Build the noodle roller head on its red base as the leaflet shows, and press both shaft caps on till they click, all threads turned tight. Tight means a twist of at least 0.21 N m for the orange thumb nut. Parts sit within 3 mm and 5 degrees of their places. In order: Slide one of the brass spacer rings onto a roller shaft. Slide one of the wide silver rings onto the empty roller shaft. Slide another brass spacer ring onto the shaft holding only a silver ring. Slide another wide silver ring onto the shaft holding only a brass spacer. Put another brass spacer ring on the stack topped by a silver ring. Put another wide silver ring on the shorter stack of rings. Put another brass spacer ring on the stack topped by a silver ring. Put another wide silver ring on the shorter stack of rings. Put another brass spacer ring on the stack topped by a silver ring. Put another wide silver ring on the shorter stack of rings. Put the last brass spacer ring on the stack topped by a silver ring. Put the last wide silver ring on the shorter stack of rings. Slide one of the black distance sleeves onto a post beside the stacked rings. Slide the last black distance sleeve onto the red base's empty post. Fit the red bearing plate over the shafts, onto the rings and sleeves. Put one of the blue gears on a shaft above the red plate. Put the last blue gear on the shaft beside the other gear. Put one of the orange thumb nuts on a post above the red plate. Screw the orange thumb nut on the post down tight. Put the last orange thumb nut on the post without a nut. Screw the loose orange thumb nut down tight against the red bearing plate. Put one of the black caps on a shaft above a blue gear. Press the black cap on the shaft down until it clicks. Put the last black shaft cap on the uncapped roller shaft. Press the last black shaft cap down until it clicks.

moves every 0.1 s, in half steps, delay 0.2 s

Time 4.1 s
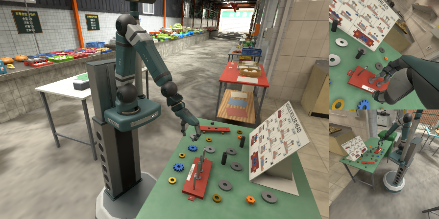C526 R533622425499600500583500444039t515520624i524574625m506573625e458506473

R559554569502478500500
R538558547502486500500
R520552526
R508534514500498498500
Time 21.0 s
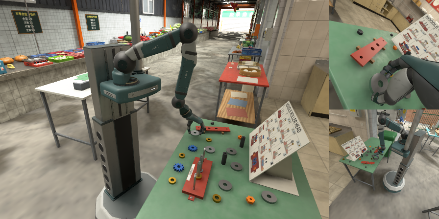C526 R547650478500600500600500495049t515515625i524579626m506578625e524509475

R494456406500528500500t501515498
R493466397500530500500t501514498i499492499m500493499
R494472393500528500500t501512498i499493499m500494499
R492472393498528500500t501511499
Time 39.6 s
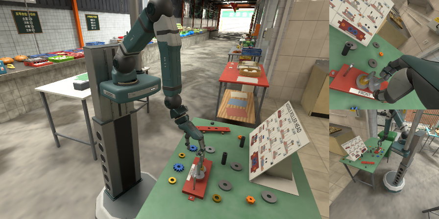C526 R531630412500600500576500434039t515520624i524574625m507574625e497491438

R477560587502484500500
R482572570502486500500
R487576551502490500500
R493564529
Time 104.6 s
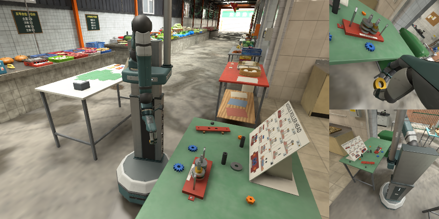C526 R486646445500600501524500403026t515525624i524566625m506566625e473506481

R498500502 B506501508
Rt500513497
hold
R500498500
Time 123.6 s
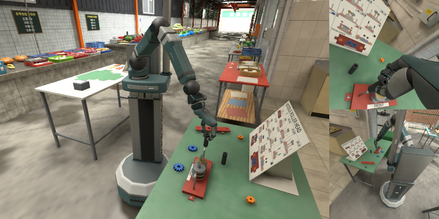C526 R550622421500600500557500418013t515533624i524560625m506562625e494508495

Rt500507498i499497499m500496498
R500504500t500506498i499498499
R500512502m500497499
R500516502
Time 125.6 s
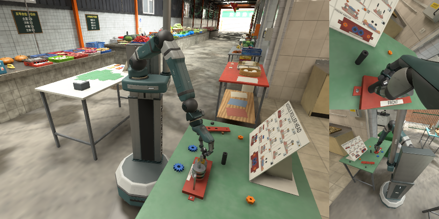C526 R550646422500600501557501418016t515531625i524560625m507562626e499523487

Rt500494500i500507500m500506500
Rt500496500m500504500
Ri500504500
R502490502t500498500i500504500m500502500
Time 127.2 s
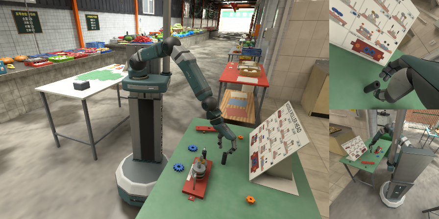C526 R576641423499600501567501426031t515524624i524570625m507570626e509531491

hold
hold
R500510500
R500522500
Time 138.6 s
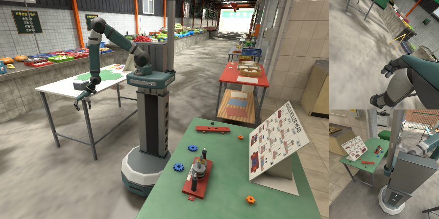C526 R351647557501600500402501481060t515509624i524584625m506584625e396508570

B437505420
R500500500 B435505419
B434505418
B434505417
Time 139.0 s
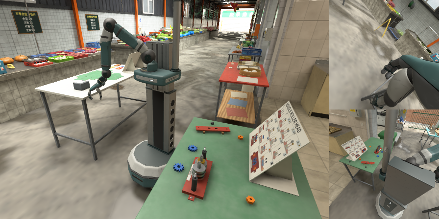C526 R359647609501600500400501505060t515509624i524584625m506584625e406508610

B433505416
B434505417
B436505419
B438505421
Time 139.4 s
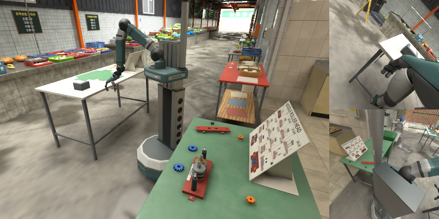C526 R381647659501600500404501529060t515509624i524584625m506584625e426508649

B440505425
B443504430
B447504435
B452504439
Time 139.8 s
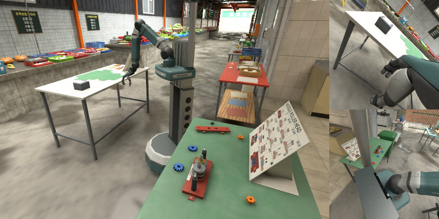C526 R411647699501600499413501550060t515509624i524584625m506584625e453508679

B456503445
B461503454
R500500498 B467502461
B474502469
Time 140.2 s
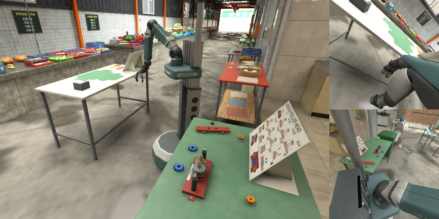C526 R438647723500600499423501564060t515509624i524584625m506584625e476508696

B480501477
B486501484
R498500498 B493501491
B497501498
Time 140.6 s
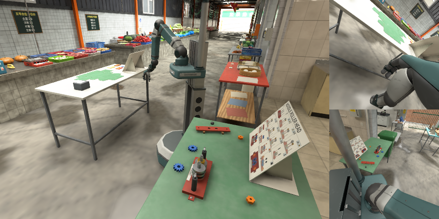C526 R453647733500600499428501570060t515509624i524584625m506584625e489508703

R498500500 B495501507
B490501519
B484501533
B478500545
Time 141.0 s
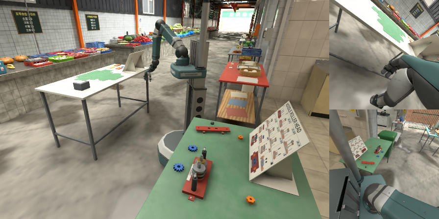C526 R454647731501600499427501568060t515509624i524584625m506584625e490508702

R498500498 B473500557
B469499568
B466498577
B463497584
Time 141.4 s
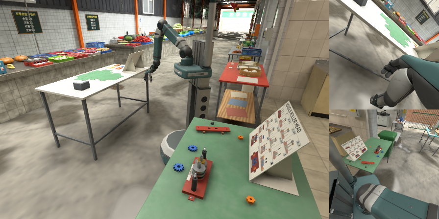C526 R456647720500600499419501558060t515509624i524584625m506584625e496508696

R500500498 B460497587
B458496588
B458496590
B458496588
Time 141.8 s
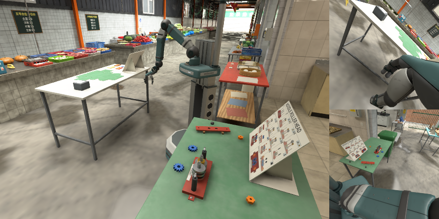C526 R460647700501600499407501538060t515509624i524584625m506584625e505508686

B459496584
B461496580
B464496574
R498500500 B467496567
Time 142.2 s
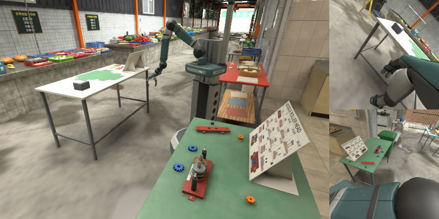C526 R469647684501600500402501517060t515509624i524584625m506584625e514508681

B471497557
B475497546
B480498535
R500502500 B486498525
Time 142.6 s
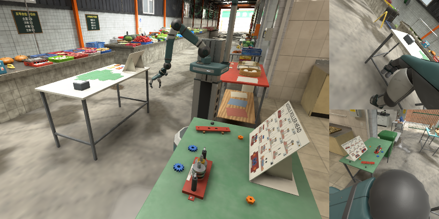C526 R479647671501600500400501498060t515509624i524584625m506584625e524508676

B492498513
R498500502
hold
hold
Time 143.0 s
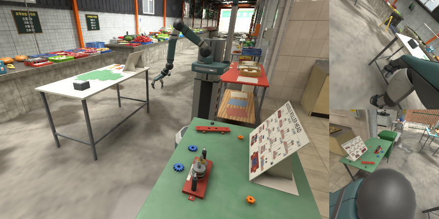C526 R483647668501600500400501492060t515509624i524584625m506584625e529508675

hold
B500500500
B501500503
B505500510
B509500521
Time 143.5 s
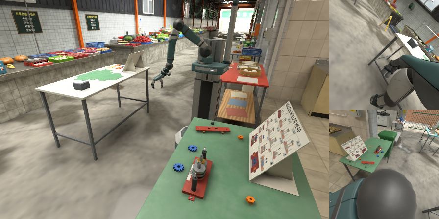C526 R483647668501600500400501492060t515509624i524584625m506584625e529508675

B513500531
R500500498 B516501540
B520501548
R500500498 B523501556
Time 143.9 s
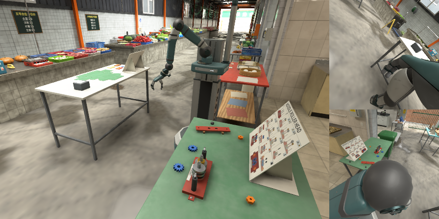C526 R483647654501600500401501485060t515509624i524584625m506584625e528508665

B526502563
B529502570
B531503574
B533503579
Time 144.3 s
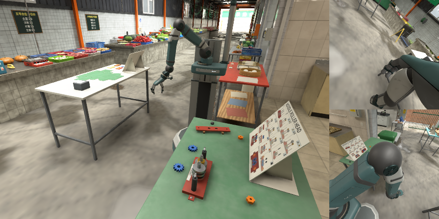C526 R486647625501600500405501468060t515509624i524584625m506584625e529508644

B535503582
R502500498 B537504584
B537504586
B537504585
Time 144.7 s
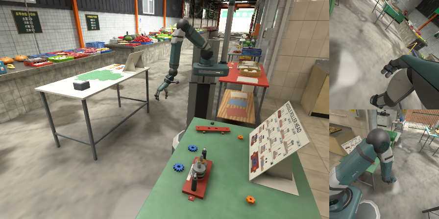C526 R497647592501600500414501450060t515509624i524584625m506584625e534508622

B537504584
B536504582
B536503578
B534503574
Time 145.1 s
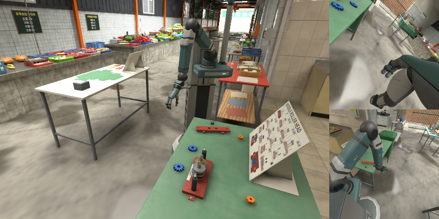C526 R523647549501600500432501427060t515509624i524584625m506584625e552508586

B532503571
B529503567
R500498502 B527502559
B524502552
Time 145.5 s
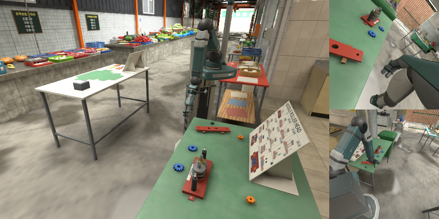C526 R550647523501600501449501414060t515509624i524584625m506584625e570508565

B521502546
R500500500 B518502540
B514501531
B510501522
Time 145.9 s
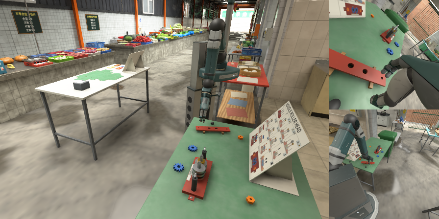C526 R571647509500600501462501408060t515509624i524584625m506584625e585507554

R498500502 B506501514
R498500502
hold
hold
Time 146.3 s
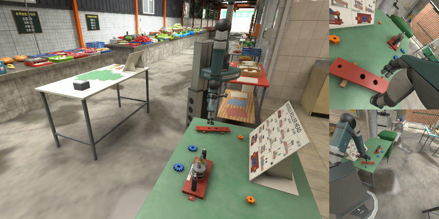C526 R577647506500600501466501406060t515509624i524584625m506584625e589508550

hold
R500498500 B500500500
R502486498500498502500
R505476495499494504500
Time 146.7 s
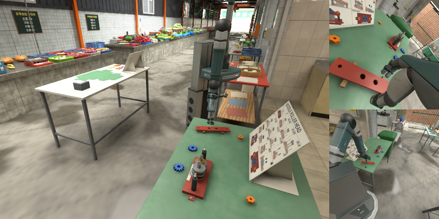C526 R577647506500600501466501406060t515509624i524584625m506584625e589507551

R510488490501486508500
R515506482502478513500
R518520479501472516500
R520524477501472516500
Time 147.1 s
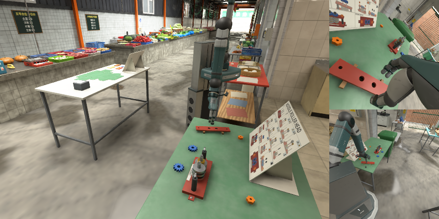C526 R578645504495600501475499403060t515509624i524584625m506584625e591506551

R517522483502476513500
R514516488500484510500
R507508493499492506500
hold
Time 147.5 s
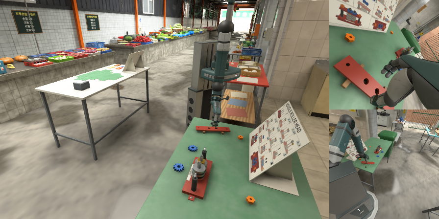C526 R581649500485599500492499400060t515509624i524584625m506584625e593511547

R502500500500500500500
hold
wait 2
R500512500
R498526500
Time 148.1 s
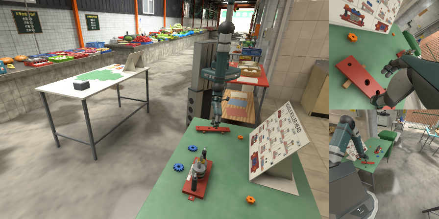C526 R582649500484599500493498400060t515509624i524584625m506584625e593511546

R498538502
R498540500t500507500i500494500m500495500
R500534500t500503500i500499500m501500500
R500524500t500507500i500497500m500497500
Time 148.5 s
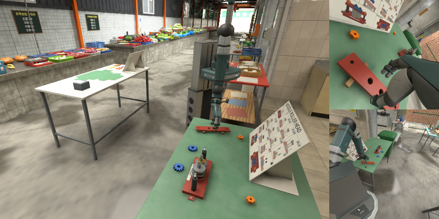C526 R581655500484599500493499400059t515509624i524584625m506584625e592517542

R500512500i500495500m500496500
Ri500495500
Rt500499500i500495500m500495500
R500500500i500495500m500496500
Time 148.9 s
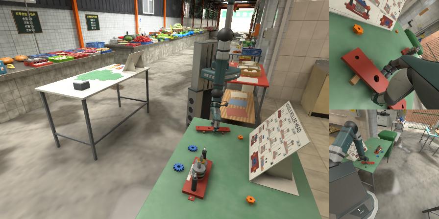C526 R581660500484599500493499400050t515515624i524580625m506580625e591520541

Ri500500501m500496500
Rt500505500i500499500m500499500
Rt501512499i500497499m500498499
Rt501517498i499494499m500496499
R500498500t501514498m500495499
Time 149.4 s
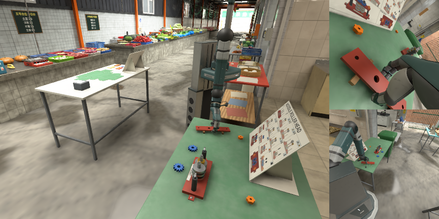C526 R581660500484599500493499400045t515516624i524575625m506576625e591520541

R498484502t501515498i499492499m500492499
R495466505t501514498i499491499m500492498
R487450516500504500500
R481446527500506500500
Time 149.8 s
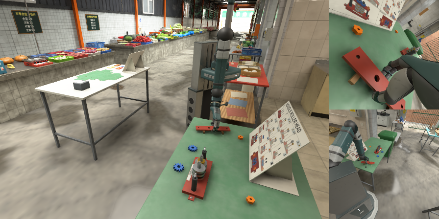C526 R581656500483599500493499400043t515517624i523575626m506576625e592517543

R481454525500506500500
R484468520500506500500
R490484510
hold
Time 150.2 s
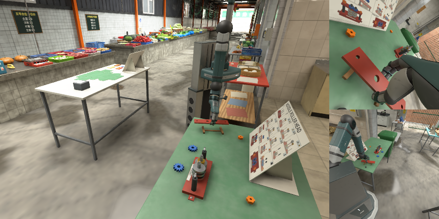C526 R577647505484599500489498401043t515517625i523575626m506575625e591508549

hold
hold
B499500501
B498500505
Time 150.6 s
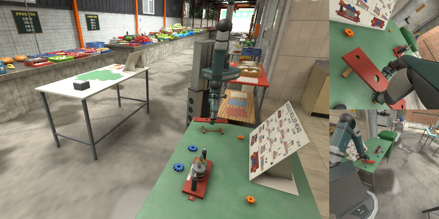C526 R577647505484599500488498401043t515517625i523575626m506575625e590508550

B495500510
B492500516
B489500522
B486500528
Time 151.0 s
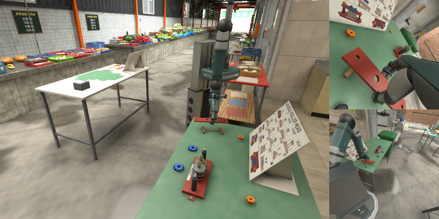C526 R579647506484599500491498400043t515517625i523575626m506575625e591508551

R502498500 B483499533
B481499538
B479499542
B476499546
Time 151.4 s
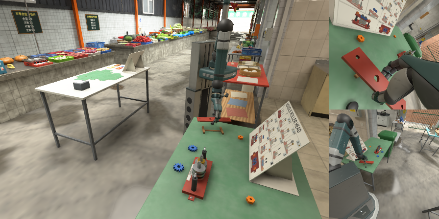C526 R586647510484599498500498400043t515517625i523575626m506575625e594508556

B473499551
B471498556
B469498561
Rt500515497i500493498 B467498564
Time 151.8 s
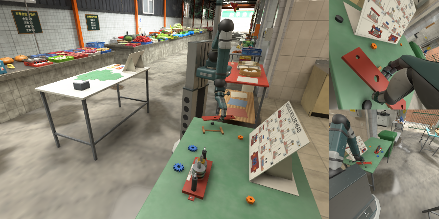C526 R596647518484599496515498401043t515517625i523575626m506575625e598508564

B465498567
B463497571
R502498500 B461497574
B460497575
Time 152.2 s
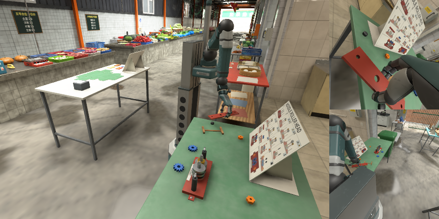C526 R608647530485599493534498406043t515517624i524575625m507575625e601508575

B459497578
B458496581
B457496583
B455496583
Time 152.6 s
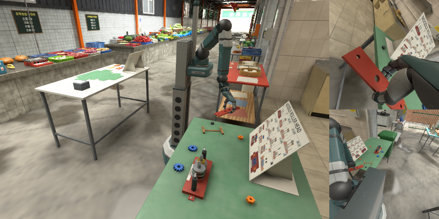C526 R619647547487599490555498416043t515517624i524575625m507575625e601508590

B455496584
R500498500500498500500 B455496585
B454496586
R500500500500500500500 B453496587
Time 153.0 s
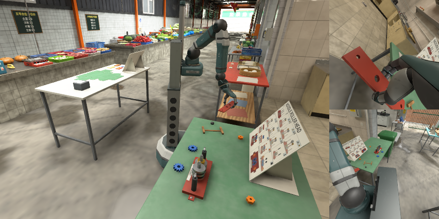C526 R626647568490599487574498433043t515517624i524575625m507575625e598508605

B454496588
B454496587
B455496585
B455496585
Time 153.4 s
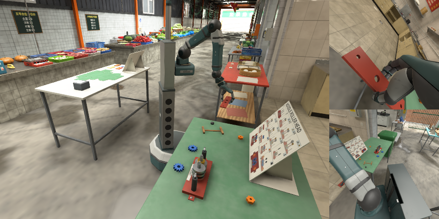C526 R627647591494599485589498455043t515517624i524575625m507575625e590508619

B456496584
B457496582
B457496580
R500498500 B458496577
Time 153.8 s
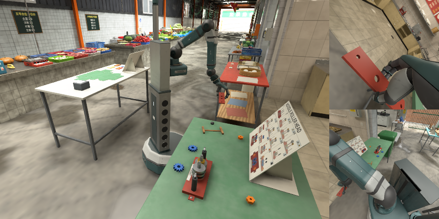C526 R622647612498599484598498479043t515517624i524575625m507575625e580508630

B460496574
B462496572
B464497568
B466497564
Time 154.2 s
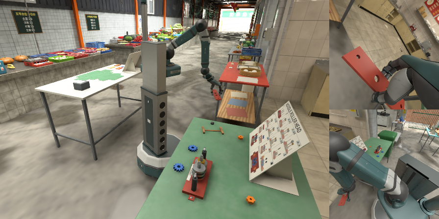C526 R615647628501599484600498499043t515517624i524575625m507575625e571508636

B467497561
B469497557
B471498551
B474498546
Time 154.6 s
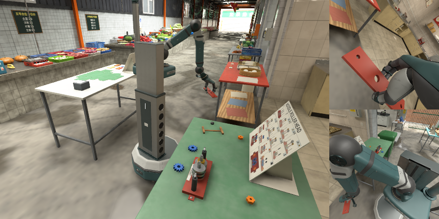C526 R604647642505599484598498519043t515517624i524575625m507575625e560508641

B476498542
R500498500 B479498538
R500498498 B481498532
B484499527
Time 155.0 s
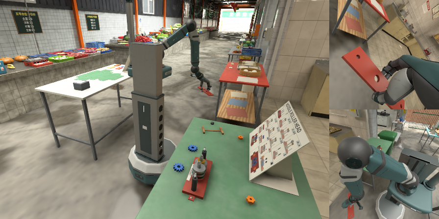C526 R594647652507599485594498535043t515517624i524575625m507575625e549508644

B486499523
B489499519
B492499515
Rt502515498i499493500m499492498 B495499510
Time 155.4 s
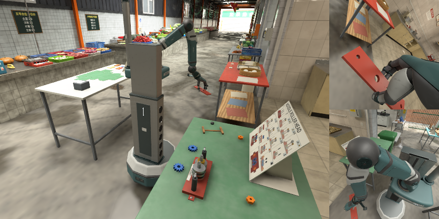C526 R589646655508599486591498542043t515517624i524575625m507575625e544508644

R502500500 B497499506
B496499502
B488499497
B476499490
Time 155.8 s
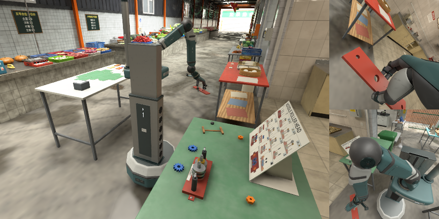C526 R587647655508599486590499543043t516517624i524575626m506575625e542508643

R497496495 B464500479
B454501469
R500498498 B445502465
Rt500515498m500493498 B439503464
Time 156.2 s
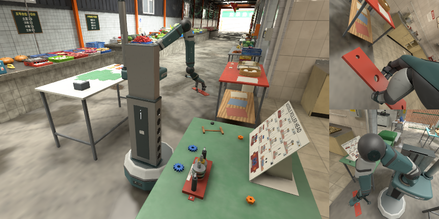C526 R582647640508599485591499541043t516517625i524575626m506575625e537508628

B435503463
B433503464
B434504466
Rt499514497 B438504468
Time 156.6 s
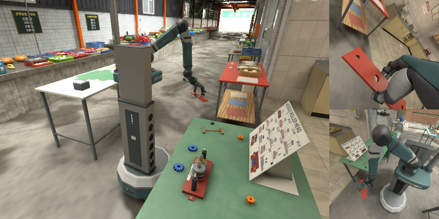C526 R573647605507599485594499533043t516517625i524575626m506575625e527508598

B444503473
R500500502500500500500 B452503479
B463503484
B474502490
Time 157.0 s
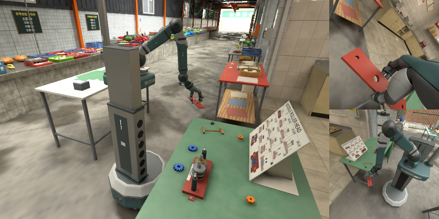C526 R561647575506599484597498525043t515517624i524575626m506575625e515508572

B486502498
hold
Rt501515498
hold
